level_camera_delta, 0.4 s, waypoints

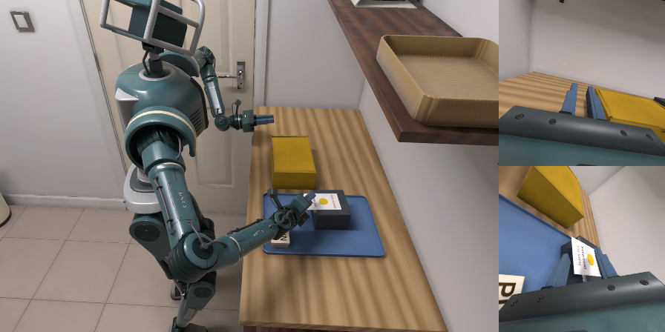R 199 795 821, 53 30 79, 46 -89 3, 46. L 104 768 1291, 99 -12 0, 0 -1 -100, 18. Base. Camera 1750, 1 62 78, 100 -2 0

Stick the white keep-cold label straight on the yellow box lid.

R500500500500500500454 L500500500500500500482 B500500500
